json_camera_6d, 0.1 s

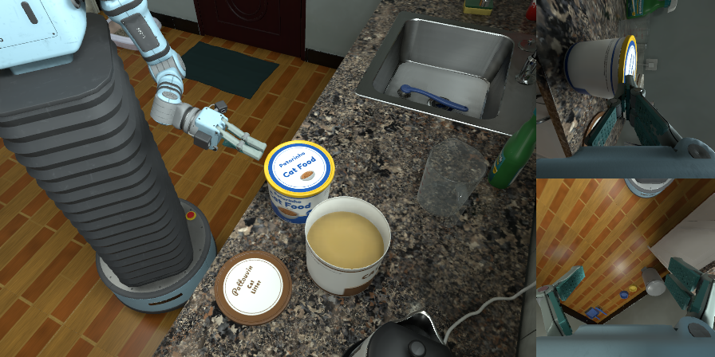R -586 193 640, 6 62 78, 95 -27 15, 120. L -27 -62 887, 90 43 -4, 20 -50 -84, 0. Camera 1713, -6 -62 -78
{"right": {"position": [-0.586, 0.193, 0.640], "rotation": [-0.305, -0.736, 0.604, 0.951, -0.273, 0.147], "gripper": 0.120}, "left": {"position": [-0.027, -0.062, 0.887], "rotation": [0.384, -0.749, 0.540, 0.198, -0.504, -0.840], "gripper": 0.000}}

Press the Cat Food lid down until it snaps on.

{"right": {"position": [-0.585, 0.193, 0.640], "rotation": [-0.305, -0.736, 0.604, 0.951, -0.273, 0.147], "gripper": 0.120}, "left": {"position": [-0.013, -0.074, 0.877], "rotation": [0.378, -0.743, 0.553, 0.346, -0.441, -0.828], "gripper": 0.000}}
